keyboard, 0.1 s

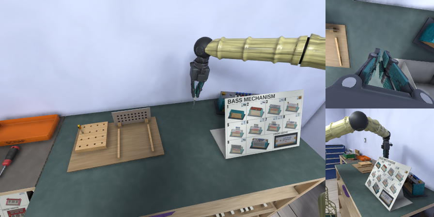R 171 466 670, -2 100 2, 100 2 0, 9. Base. Head -5 41. Camera 693, 0 65 76, 100 0 0

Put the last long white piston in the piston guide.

> d22 r1 w7 x1
